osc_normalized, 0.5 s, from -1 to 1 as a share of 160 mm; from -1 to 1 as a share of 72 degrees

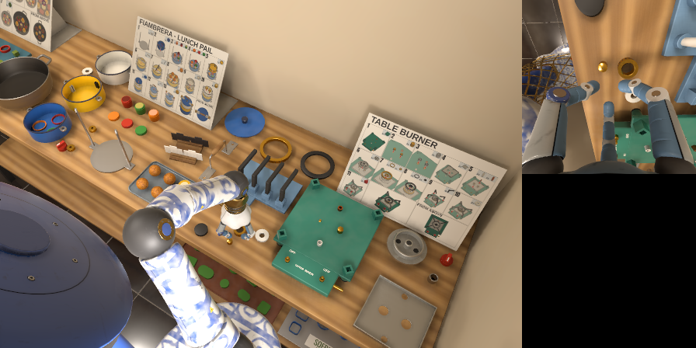R 400 203 939, -1 1 -100, 84 -54 -1, 33, tips 0 -24 147, 22 12 147, -22 12 146. Base. Camera -85 -157 2079, 50 29 -81, 50 -86 1

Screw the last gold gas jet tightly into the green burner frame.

[-0.087, 0.130, -0.219, -0.003, -0.002, 0.163, 0.53, 0.000, 0.000, 0.000, 0.000, 0.000, 0.000, 0.000, 0.000, 0.000, 0.000, 0.000, 0.000]
